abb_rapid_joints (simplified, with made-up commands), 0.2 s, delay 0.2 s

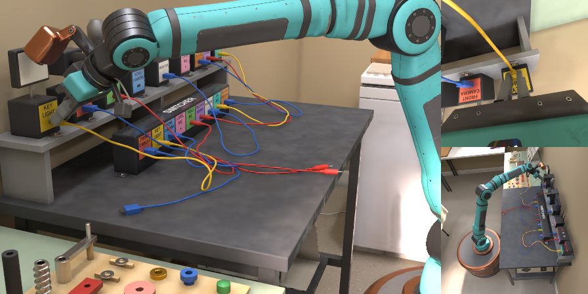R joints -38 20 76 -36 52 55, 848 483 164, 71 -3 -70, 4 100 0, 11. Camera 212 1380 463, 31 -89 -32, -94 -33 1
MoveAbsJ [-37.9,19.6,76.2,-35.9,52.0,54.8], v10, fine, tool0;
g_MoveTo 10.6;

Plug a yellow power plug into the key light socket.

MoveAbsJ [-37.5,20.2,75.5,-36.0,51.7,54.6], v20, fine, tool0;
g_MoveTo 0.0;
